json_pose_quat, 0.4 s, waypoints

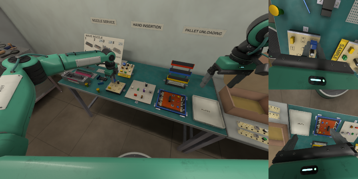R 429 -353 271, 0 0 -100, 0 100 0, 110. L 694 171 51, 0 0 -100, 94 -33 0, 21. Camera 134 0 563, 67 1 -74, 1 -100 0
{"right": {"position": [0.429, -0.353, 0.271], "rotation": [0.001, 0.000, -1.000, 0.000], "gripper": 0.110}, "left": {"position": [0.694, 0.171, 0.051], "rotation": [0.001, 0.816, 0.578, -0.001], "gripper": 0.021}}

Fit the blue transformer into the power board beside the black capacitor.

{"right": {"position": [0.429, -0.353, 0.270]}, "left": {"position": [0.693, 0.171, 0.046], "rotation": [0.001, 0.815, 0.579, -0.001], "gripper": 0.015}}
